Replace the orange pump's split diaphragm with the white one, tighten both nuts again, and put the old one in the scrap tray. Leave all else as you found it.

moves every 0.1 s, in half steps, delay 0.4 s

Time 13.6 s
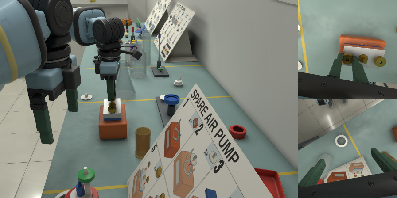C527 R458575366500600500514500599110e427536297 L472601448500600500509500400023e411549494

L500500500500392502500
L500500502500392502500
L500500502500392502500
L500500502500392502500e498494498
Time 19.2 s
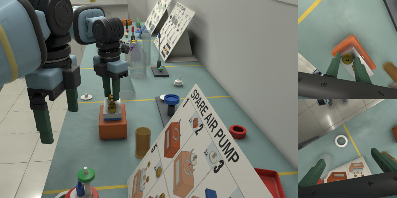C527 R458575366500600500514500599110e427536297 L472601448500600500567500426031e410547494

L500500500500522498500
hold
hold
L500500500500498500469
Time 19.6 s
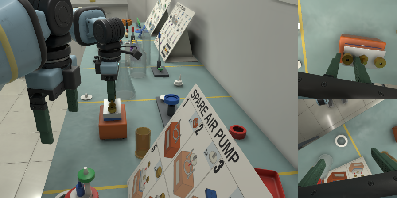C527 R458575366500600500514500599110e427536297 L472601448500600500499500400031e411549494

hold
hold
hold
L500500500500494500500
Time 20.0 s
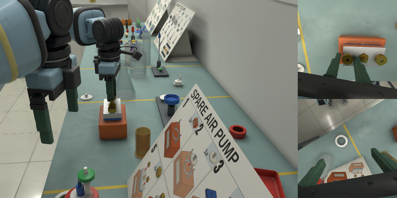C527 R458575366500600500514500599110e427536297 L472601448500600500495500400031e411549494

L500500500500456502500
L500500500500414502500
L500500500500396500500e500496498
L500500500500394500500
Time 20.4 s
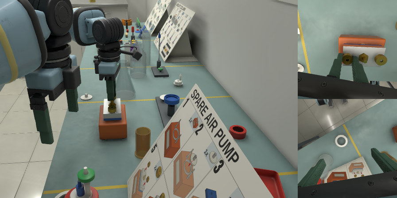C527 R458575366500600500514500599110e427536297 L472601448500600500496500400023e411549494

L500500500500392500500
L500500500500392500500
L500500500500392500500
L500500500500394502500
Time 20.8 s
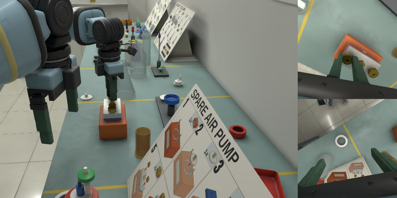C527 R458576366500600500514500599110e427536297 L472601448500600500562500422023e410548494

L500500500498392502500e498494498
L500500500498392500500
L498500500500392500500
L498500500500392502500
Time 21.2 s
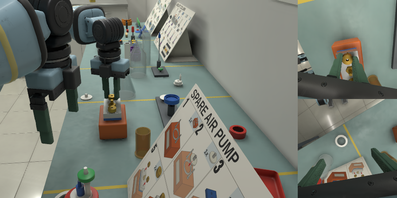C527 R458575366500600500514500599110e427536297 L472601448500600500598500481023e410546493

L498500500500392502500
L498500500500392502500e498490496
L498500500500392502500
L498500500498392502500
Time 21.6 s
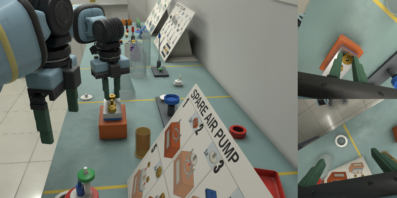C527 R458575366500600500514500599110e427536297 L472601448500600500582500558023e409544492

L498500500498392502500
L498500500498392502500
L498500500500392500500
L498500500500394500500
